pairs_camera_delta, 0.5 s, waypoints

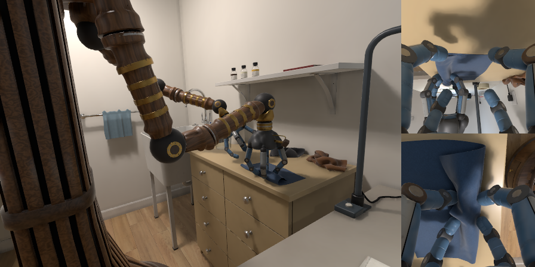R 267 159 835, 7 98 18, -92 0 38, 47, tips 0 -34 177, 32 1 177, 1 33 177, -32 0 177. L 228 82 1016, 44 82 -38, 37 22 90, 90, tips 0 55 179, 55 0 179, 0 -55 179, -55 0 179. Base. Camera 494, -7 -98 -18

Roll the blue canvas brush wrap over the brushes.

R: position x=+6 y=+0 z=+3 rotation rx=-0.1 ry=-1.0 rz=-0.1 grip=-4 thumb thumb_x=+0 thumb_y=+2 thumb_z=+0 index index_x=-3 index_y=-1 index_z=+0 middle middle_x=-1 middle_y=-2 middle_z=+0 ring ring_x=+2 ring_y=+0 ring_z=+0 | L: position x=+0 y=+0 z=+0 grip=+1 thumb thumb_x=+0 thumb_y=+0 thumb_z=+0 index index_x=+0 index_y=+0 index_z=+0 middle middle_x=+0 middle_y=+0 middle_z=+0 ring ring_x=+0 ring_y=+0 ring_z=+0 | base forward=+0 left=+0 turn_left=+0.0
